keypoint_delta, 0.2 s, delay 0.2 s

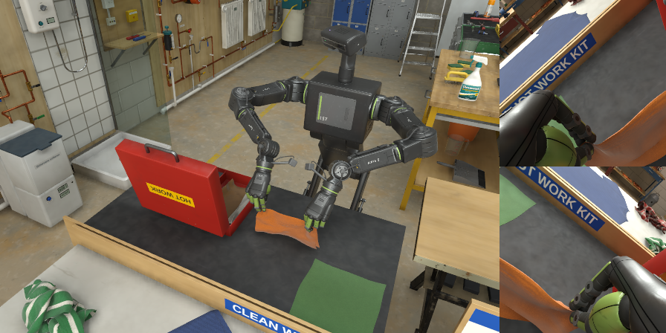R 53 867 1013, 5 100 -2, -42 0 -91, 0, tips 14 35 125, 23 47 124, 8 49 125, -10 43 56, -22 42 51. L 215 864 914, -6 100 4, 62 0 79, 0, tips 13 -37 123, 23 -48 125, 6 -51 123, -10 -43 56, -22 -42 51. Base. Camera 996, 0 56 83, 100 -1 0

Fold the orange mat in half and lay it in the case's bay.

R533458523501500497497500499t502524491i498493497m497491495r500500500l501499500 L522458507502500500499500503t504485495i497510496m500504498r500500500l501501500 B500500500
